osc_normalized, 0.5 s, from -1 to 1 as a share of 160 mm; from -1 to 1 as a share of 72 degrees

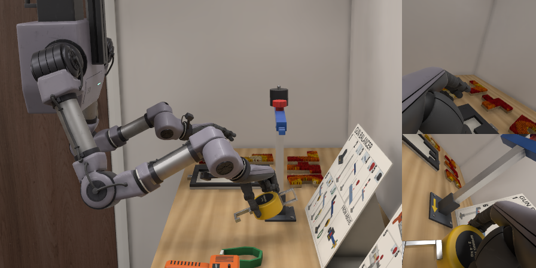R 581 -246 100, 37 10 -92, 47 84 28, 72, tips 15 5 125, 25 93 127, 5 91 125, -12 41 57, -27 38 52. L 464 261 136, 81 -14 -58, -31 -92 -22, 96, tips 15 12 123, 26 -105 124, 5 -106 125, -16 -106 122, -40 -102 103. Base. Camera 534 -1784 650, -7 97 -23, 100 7 -3

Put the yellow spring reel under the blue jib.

[-0.033, -0.110, 0.079, 0.074, -0.260, 0.058, -0.19, 0.000, 0.000, 0.000, -0.005, -0.004, -0.006, 0.000, 0.000, 0.000, -0.001, 0.010, -0.009, 0.000, 0.000, 0.000, 0.000, 0.000, 0.000, 0.000, 0.000, 0.000, -1.00, 0.000, 0.000, 0.000, 0.000, 0.000, 0.000, 0.000, 0.000, 0.000, 0.000, 0.000, 0.000, 0.000, 0.000, 0.000, 0.000, 0.000, 0.000]
